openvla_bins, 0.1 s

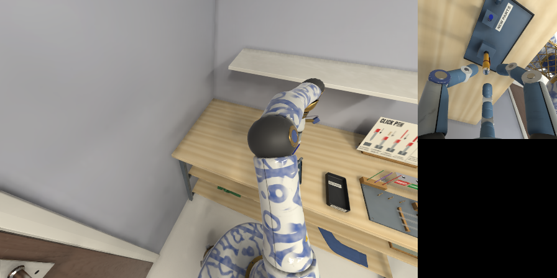R 340 6 689, 0 67 74, -45 66 -60, 35, tips 0 -26 146, 22 13 147, -22 13 147. Base. Camera 694, 0 -67 -74

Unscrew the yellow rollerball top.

128 131 131 128 128 128 46 128 128 128 128 128 128 128 128 128 128 128 128
